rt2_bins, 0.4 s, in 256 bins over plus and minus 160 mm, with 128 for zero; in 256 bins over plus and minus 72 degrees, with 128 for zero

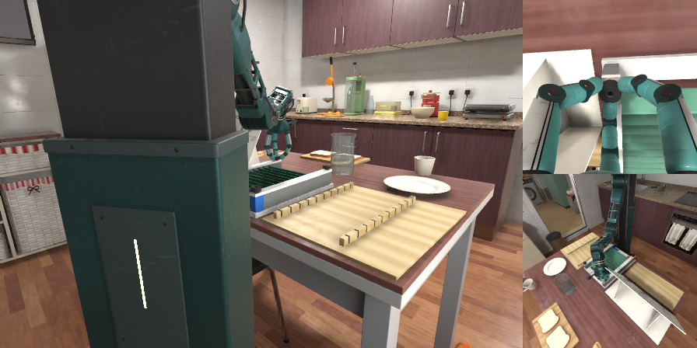R 673 2 87, 6 3 -100, -91 -41 -6, 23, tips 0 -19 153, 17 10 152, -18 10 153. Base. Camera -450 -238 322, 93 25 -26, 26 -97 -2

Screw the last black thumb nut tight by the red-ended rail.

0 128 128 128 126 127 161 205 128 123 129 133 131 129 123 131 129 128 128 128
